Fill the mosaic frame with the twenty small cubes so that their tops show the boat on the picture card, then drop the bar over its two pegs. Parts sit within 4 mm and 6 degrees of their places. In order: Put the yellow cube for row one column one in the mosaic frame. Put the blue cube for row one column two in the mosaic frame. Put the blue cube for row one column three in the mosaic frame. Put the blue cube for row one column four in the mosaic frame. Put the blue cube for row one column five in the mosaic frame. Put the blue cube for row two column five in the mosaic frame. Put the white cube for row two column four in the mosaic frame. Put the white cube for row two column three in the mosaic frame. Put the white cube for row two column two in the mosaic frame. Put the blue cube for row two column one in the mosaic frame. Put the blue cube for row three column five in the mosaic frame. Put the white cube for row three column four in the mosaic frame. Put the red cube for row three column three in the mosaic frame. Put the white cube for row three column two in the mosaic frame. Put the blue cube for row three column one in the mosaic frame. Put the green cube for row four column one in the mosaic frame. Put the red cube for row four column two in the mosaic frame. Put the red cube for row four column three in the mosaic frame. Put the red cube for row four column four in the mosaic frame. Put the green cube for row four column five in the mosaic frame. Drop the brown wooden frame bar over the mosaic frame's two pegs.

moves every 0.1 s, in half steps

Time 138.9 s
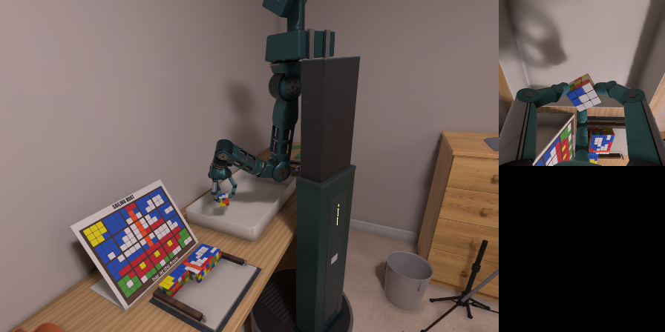C521 R462625490501600500556499417045t500470652i526515652m473516652e524601498

R461500377500464500500m515489493
R466500376500466500500m515489493
R471500373500466500500m515489493
R475500375498466499500m515489494
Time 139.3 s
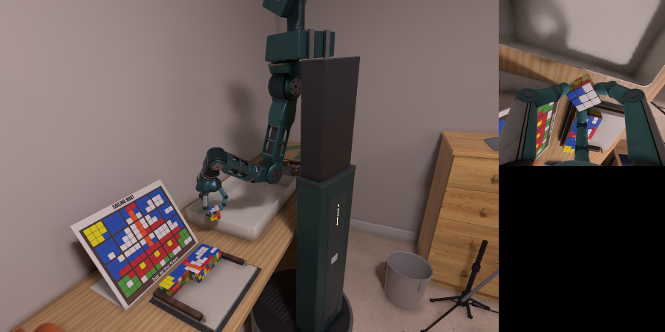C521 R455625464502600501576499435045t500470652i526515652m473515652e514597487

R477500373497464501500m515489494
R481500374497464501500m515489494
R483500373499462502500m515489493
R485500374497462501500m515489493
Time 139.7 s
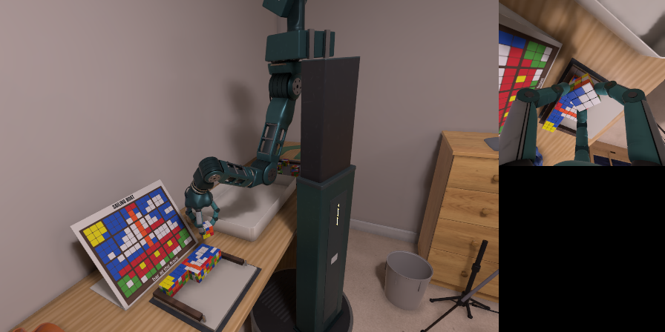C521 R451625436501600502591500458045t500470652i526515652m473516652e508591473

R487502374497462501500m515489493
R487508374497460501500m515489494
R491514376497460501500m515489494
R494518391497466501500m515489494
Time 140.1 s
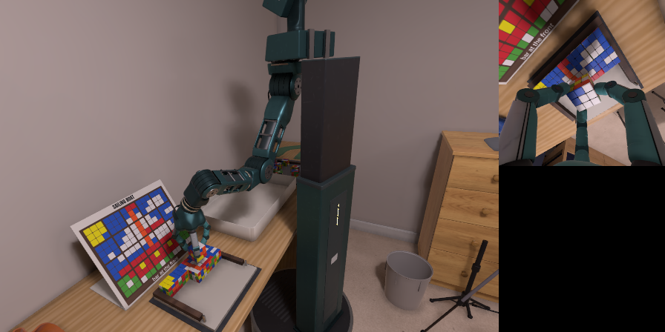C521 R448627409501600502599499486045t500470652i526515652m473516652e503582459

R497520411497472503500m515489493
R499524443496482501500m515489493
R501526471496490501500m515489493
R499518489497496501500m515489494
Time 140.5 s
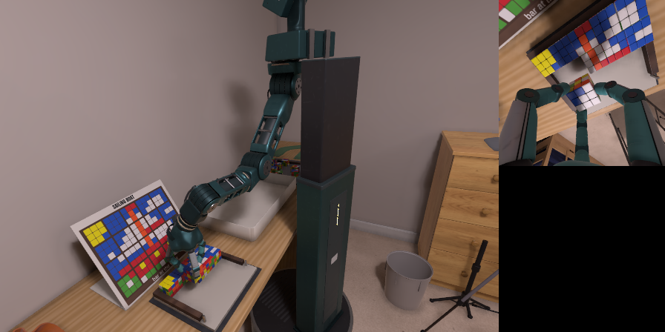C521 R448632396500600500600500501045t500470652i526515652m473515652e501575451

Rm515489494
Rm515488494
Rm515488493
Rm515488493
Rm515488493
Rm515488493
Rm515488493
R500502500m514488493
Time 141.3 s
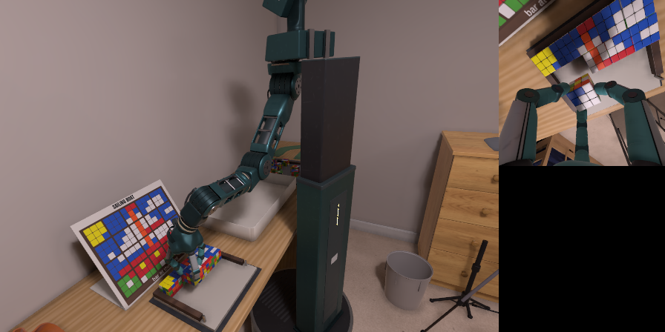C521 R448633396500600500600500501045t500470652i526515652m473515652e501575451

R502516501m514488493
R502532501m514488494
R503540503m514488494
R503540505m514488494
